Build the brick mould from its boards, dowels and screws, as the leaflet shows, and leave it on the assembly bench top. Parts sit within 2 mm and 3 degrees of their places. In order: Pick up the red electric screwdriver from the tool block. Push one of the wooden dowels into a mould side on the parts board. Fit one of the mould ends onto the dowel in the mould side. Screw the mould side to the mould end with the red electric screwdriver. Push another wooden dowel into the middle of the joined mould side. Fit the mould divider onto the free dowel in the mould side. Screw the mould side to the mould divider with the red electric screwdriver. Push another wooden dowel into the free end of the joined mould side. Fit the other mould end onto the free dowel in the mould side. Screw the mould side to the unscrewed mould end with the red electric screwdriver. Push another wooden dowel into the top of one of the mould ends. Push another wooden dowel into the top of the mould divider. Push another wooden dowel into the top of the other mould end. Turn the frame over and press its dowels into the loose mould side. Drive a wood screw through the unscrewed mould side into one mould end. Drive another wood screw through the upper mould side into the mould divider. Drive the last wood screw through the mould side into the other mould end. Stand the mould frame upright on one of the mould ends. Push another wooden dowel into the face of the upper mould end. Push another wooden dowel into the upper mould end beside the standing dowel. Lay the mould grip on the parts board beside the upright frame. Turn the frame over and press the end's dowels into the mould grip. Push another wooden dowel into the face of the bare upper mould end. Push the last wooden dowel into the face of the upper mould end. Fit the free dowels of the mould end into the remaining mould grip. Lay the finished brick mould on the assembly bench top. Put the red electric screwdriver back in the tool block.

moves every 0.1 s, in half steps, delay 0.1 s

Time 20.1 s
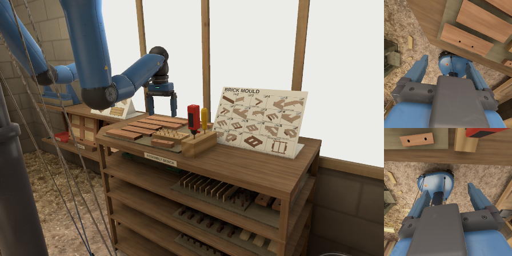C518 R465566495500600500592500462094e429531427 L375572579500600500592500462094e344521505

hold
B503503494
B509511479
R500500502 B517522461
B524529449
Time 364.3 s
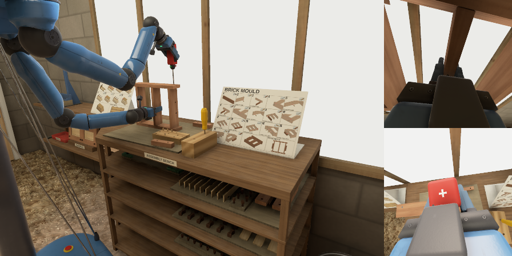C518 R471512603538568563585502447046e423530519 L443585620554500584416500554022e340576538

hold
hold
hold
hold
R505520505
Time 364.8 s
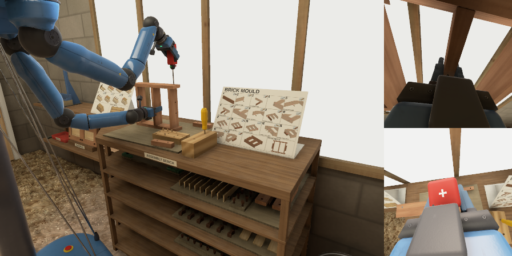C518 R471512603538568563584502446046e423530519 L443585620554500584416500554022e340576538

R505500505
R505476503
R504456493
R514464464502502498500
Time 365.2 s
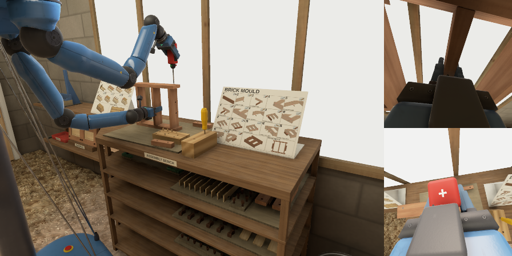C518 R472509604538570560583502445046e424526520 L443585620554500584416500554022e339576538

R527486432504504499500
R540508412506504501500
R544516403506506501500 L502498502
R543522399504506499500 L502476502498500498500
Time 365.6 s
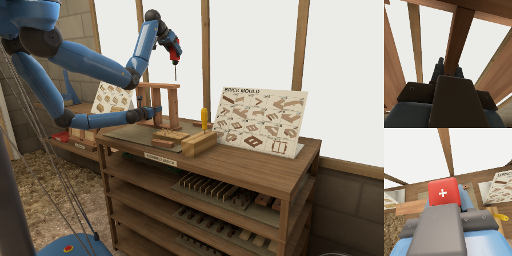C518 R478507589540568562582504442046e430534512 L443585620554500584416500554022e339576538

R538528400502506498500 L503450503496500491500
R534536401 L513424505486500472500
R530544400500504500500 L519422506474500458500
R528552402 L521432507473500455500
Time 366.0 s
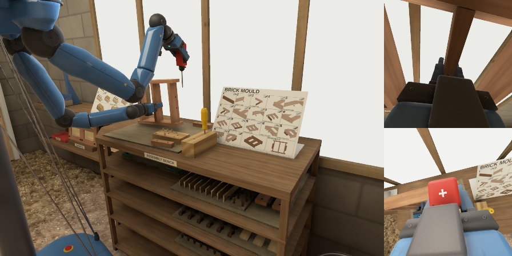C518 R487515568543567561580505440046e434546499 L446576622554501584417517554022e341575539

R527556404498504500500 L519444506476498462500
R526558407496504499500 L517452508479498465500
R524558409496504499500 L517460508479500465500
R524556407498504500500 L517468508477500462500
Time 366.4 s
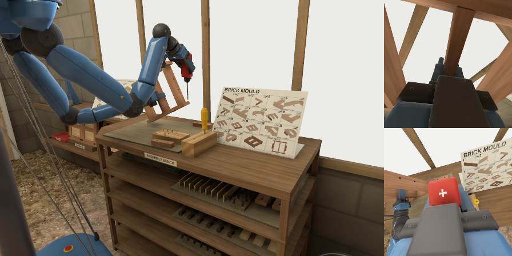C518 R494528547544567559578503437046e434557484 L450565624554501584428552546022e346573542

R525556405498504500500 L517470506476500462500
R524558407498504500500 L517478506476500462500
R524558407498504500500 L519486506476500462500
R526558407496504499500 L519494508475500464500
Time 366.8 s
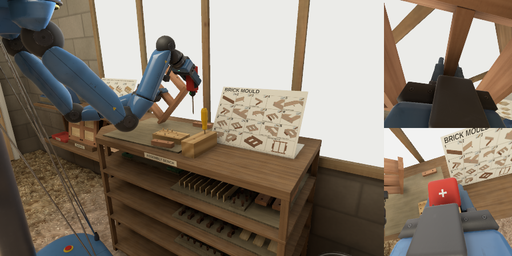C518 R500541527546568557576502435046e430566469 L455561626554501584448579532022e351570544

R526556407496504499500 L517498508477498464500
R524556409498504500500 L515502507479498465500
R522554411498504500500 L517508506477500464500
R519546420498504500500 L519522508474500461500
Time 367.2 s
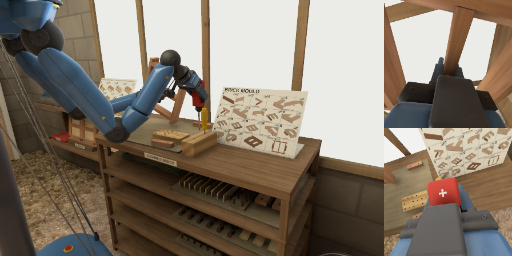C518 R506555508548569554574501433046e424572458 L459563628554501584474595515022e355568546

R516538436 L519536508472498459500
R508520465498502500500 L513538505481500473500
R501504488 L504532501494500490500
L498522500
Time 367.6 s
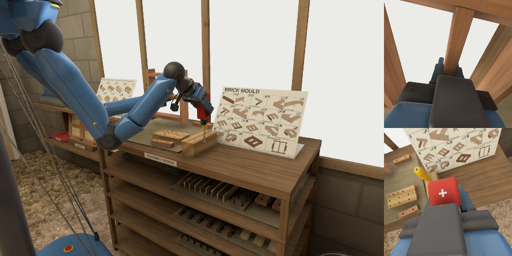C518 R510562497549570552573500432046e422573454 L463571630554502584499600498022e358565547

L497512497
L497502497
hold
hold
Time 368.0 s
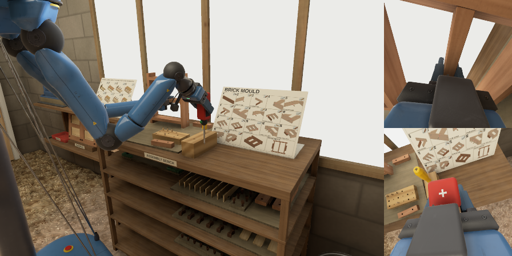C518 R510562497549570552573500432046e422573454 L463575630554502584499600499022e359565547

hold
hold
hold
hold
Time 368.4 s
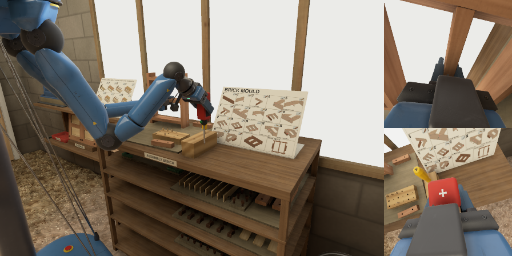C518 R510562497549570552573500432046e422573454 L463575630554502584499600499022e359565547

R497494495
hold
hold
hold
R512482511500512500500 L498500500500500500528
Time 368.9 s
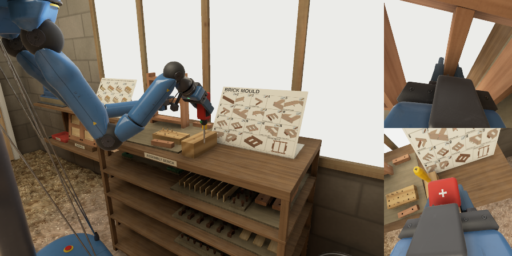C518 R510562497549570552573500432046e422573454 L463575630554502584499600499022e359565547

R532468523500526502500 L500500502
R546458535500536502500
R550454542500542500500 L497504497500500502500
R547454539500540498500 L483504474
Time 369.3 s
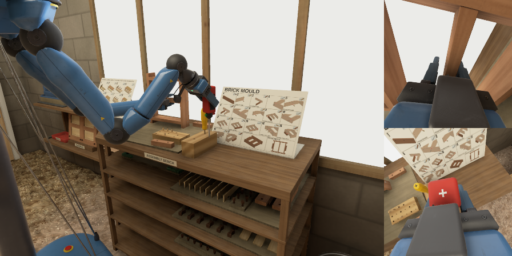C518 R519554503560571538553500415046e430568462 L463574630554501584499600499050e359565547

R537462528500532498500 L468500450
R519476514500518498500 L459500434498500500500
L460500428494502501469
L475508427479506502500
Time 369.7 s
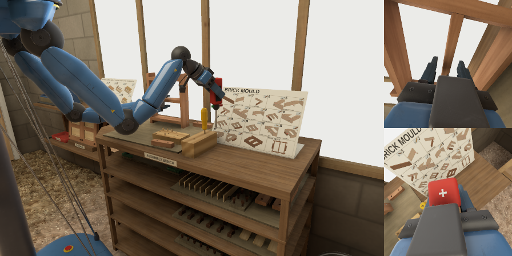C518 R524549508565570528540500408046e434564468 L455575617554504584498600496050e349572540

L493516429465512503500
L505522431456514505500
L508524434452512506500
L511524431450512505500
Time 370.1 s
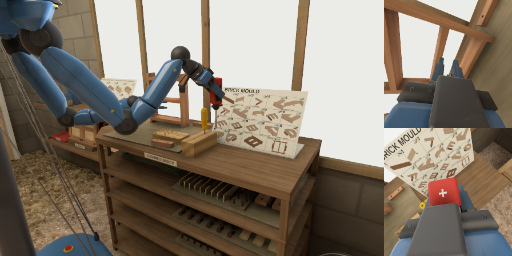C518 R524549508565570529540500408046e434564468 L455579602561530574494594466019e344575536

L509524428449510507500
L508524428449508509500
L508522428449508509500
L507520430451506510500
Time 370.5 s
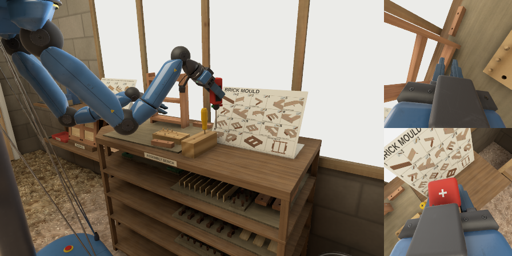C518 R524549508565570529540500408046e434564468 L457585586562558552485574434019e347574535

L505522429450504512500
L505520429450502516500
L504518427450502516500
L504518427451502518500
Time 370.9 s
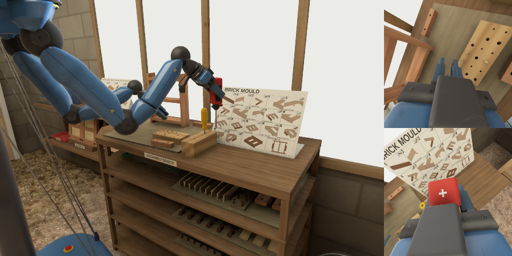C518 R524549508565570529540500408046e434564468 L459589570556579524478543412019e353570537

L501518429453500520500
L502516433455498519500
L501518439461498518500
L501530459472500514500
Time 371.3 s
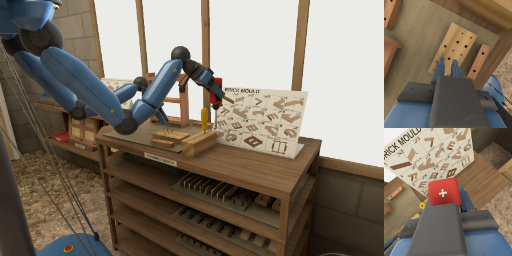C518 R524549508565570529540500408046e434564468 L459593555544590496475508404019e360566538

L499542477484500507500
R498496500 L498530491493500503500
hold
hold
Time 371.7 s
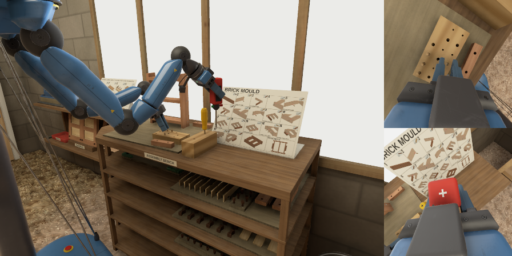C518 R524549508565570529540500408046e434564468 L459600552540591489474500403019e361566539

hold
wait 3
R500498502
hold
R500498500
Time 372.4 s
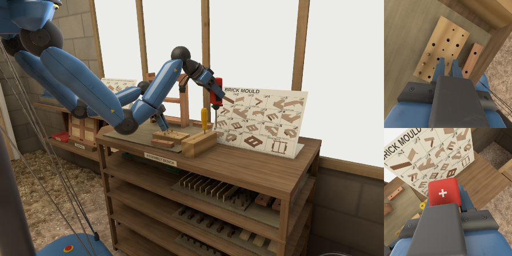C518 R524549508565570529540500408046e434564468 L459599552541591490475500403019e361566539

hold
hold
L498510498
L497520497
L497522497
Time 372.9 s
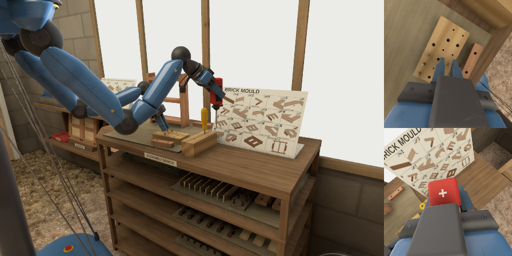C518 R525549508565570529540500408046e434564468 L459601552540591490475500403019e360566538

L498520500
L500512500
hold
hold
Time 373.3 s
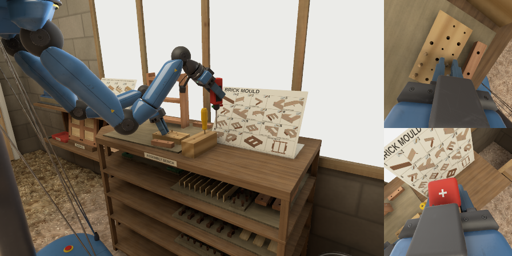C518 R525549508565570529540500408046e434564468 L459605552541591490475500403019e359567538

L498498500498500500481
hold
hold
hold
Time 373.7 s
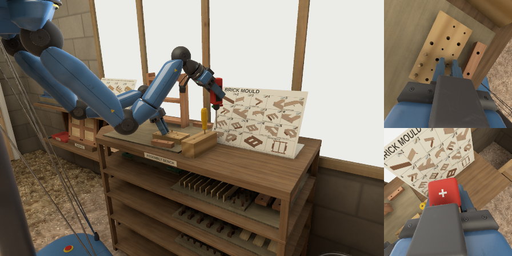C518 R525549508565570529540500408046e434564468 L459605552541591489475500403018e359567538

hold
hold
hold
hold
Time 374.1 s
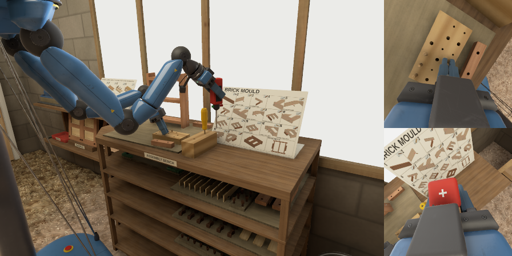C518 R525549508565570529540500408046e434564468 L459605552541591489475499403006e359567538

hold
hold
L498482500
L498464500
L501448504
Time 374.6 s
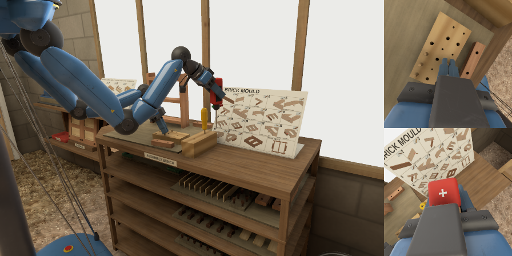C518 R525549508565570529540500408046e434564468 L459601552541591489475500403006e360566539

L501438515502498500500
L504426538502492502500
L506420559499486504500
L505412571499484504500
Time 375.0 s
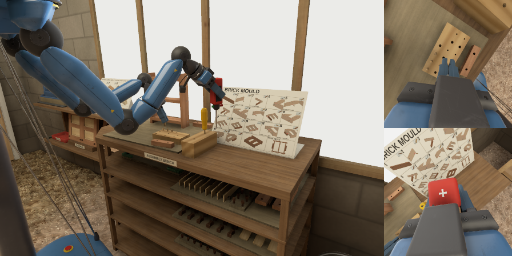C518 R525549508565570529540500408046e434564468 L460585559540591492480500402006e366562543

L504410575501484504500
L506408575502484502500
L507408573502484502500
L505408573501484504500
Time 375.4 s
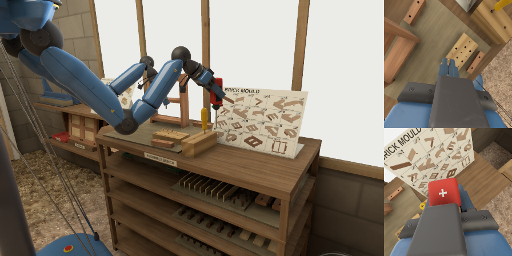C518 R525549508565570529540500408046e434564468 L461565576539592497492500400006e374551552

L505408573499484504500
L506408575502484502500
L506408575502484502500
L506410575502484500500
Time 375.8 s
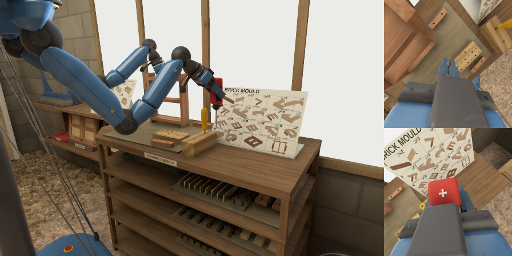C518 R525549508565570529540500408046e434564468 L463545593536593502505500400006e382535562

L505414579502484500500
L507428590500484498500
L509444598501486494500
L511464601502488490500
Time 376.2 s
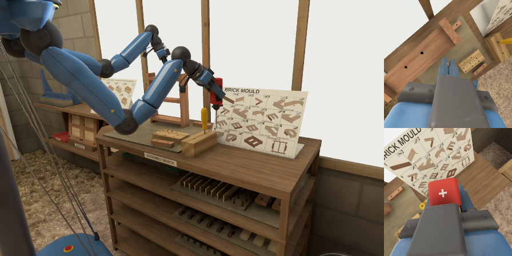C518 R525549508565570529540500408046e434564468 L465530612537593506516500401006e385517572

L509482592500490490500
L505512561500492492500
L502534527
L501530506
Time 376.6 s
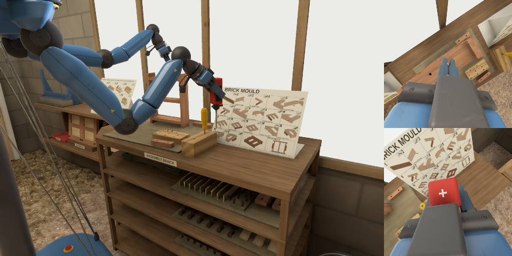C518 R525549508565570529540500408046e434564468 L466531626541591508522499402006e383511578

hold
L500500498
hold
hold
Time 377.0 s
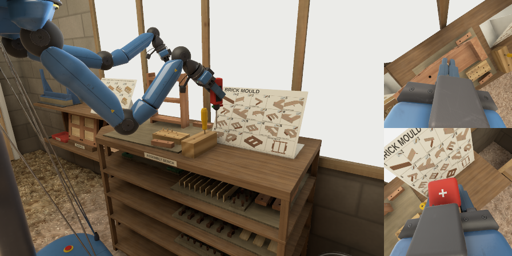C518 R525549508565570529540500408046e434564468 L466533626541591508522499402006e383512578

hold
L498502498
L497504495
L497504495
L497504497
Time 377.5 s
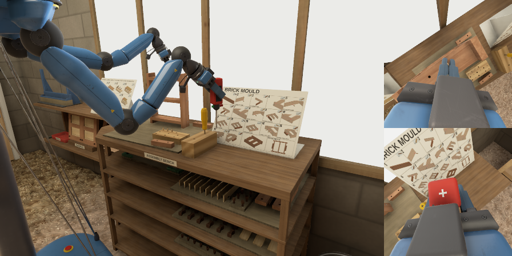C518 R525549508565570529540500408046e434564468 L466534626541591508522499402006e383513578

L497506497
L498510500
L498510500
L498510498
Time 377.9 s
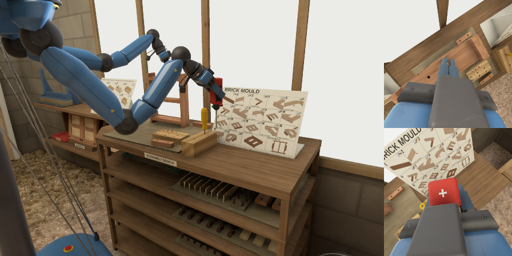C518 R525549508565570529540500408046e434564468 L466535625541591509522500402006e382514577

hold
L498508500
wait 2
L498504500
L498502500500500500510
hold
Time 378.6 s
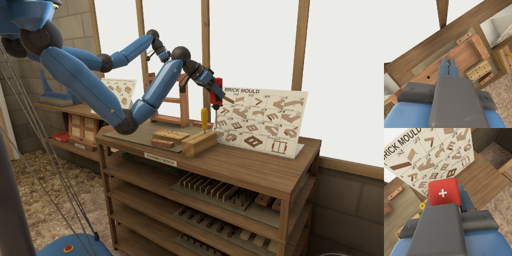C518 R525549508565570529540500408046e434564468 L466535625542591509522500402006e382515577

hold
hold
L500496500
L503480503
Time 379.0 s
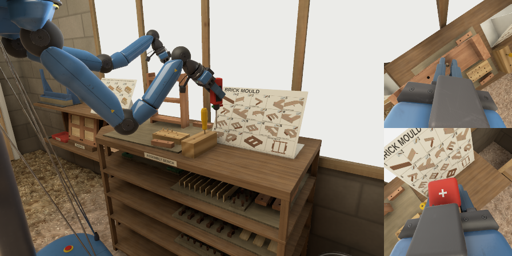C518 R525549508565570529540500408046e434564468 L466536625542591509522500402016e382515577

L505468503
L503476503
L500490500
hold
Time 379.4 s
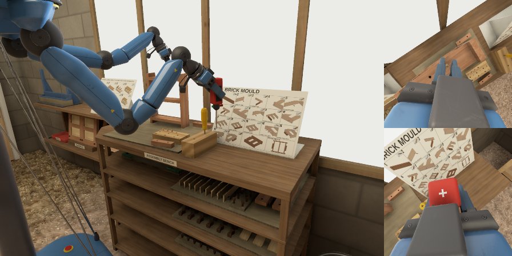C518 R525549508565570529540500408046e434564468 L467531626541591509522500402016e383511578

L498498500500500500484
hold
hold
hold
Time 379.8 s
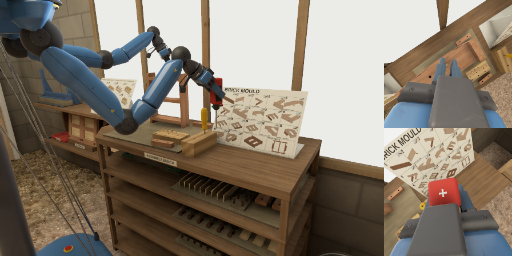C518 R525549508565570529540500408046e434564468 L467531626541591509522500402009e383511578

hold
hold
L498500500
L500510500
L500520500
